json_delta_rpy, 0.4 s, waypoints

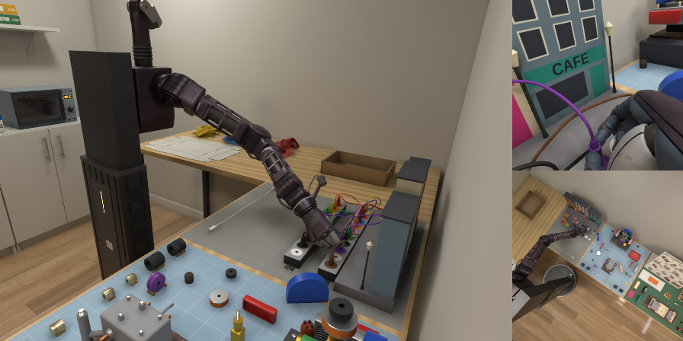R 63 -804 47, 43 -61 -67, -82 -58 1, 2, tips 15 28 91, 16 48 92, 6 38 53, -8 36 47, -19 36 42. Base. Camera -612 -1045 490, 74 58 -35, 63 -78 3

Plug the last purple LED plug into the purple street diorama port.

{"arm": {"position": {"x": 1.3, "y": 0.3, "z": -2.9}, "grip": 0.00, "thumb": {"thumb_x": 1.2, "thumb_y": 10.0, "thumb_z": -5.0}, "index": {"index_x": 1.9, "index_y": -9.5, "index_z": -5.5}, "middle": {"middle_x": 0.0, "middle_y": 0.1, "middle_z": -0.4}, "ring": {"ring_x": -0.1, "ring_y": -0.8, "ring_z": -0.1}, "little": {"little_x": 0.2, "little_y": 0.1, "little_z": 0.0}}, "base": {"forward": 0.0, "left": -0.1, "turn_left": 0.0}}
